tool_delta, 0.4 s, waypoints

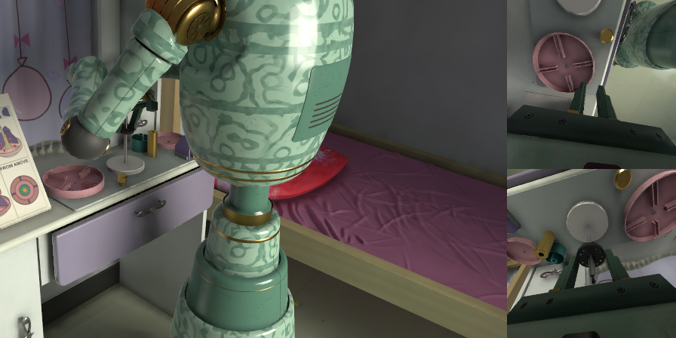R -302 614 1487, -28 94 19, -58 0 -81, 50. L -354 625 1308, 1 100 1, 79 0 -61, 20. Base. Camera 752, 5 43 90, 99 -11 0

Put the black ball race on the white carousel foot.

R517500533500467500497 L500500500 B500500500
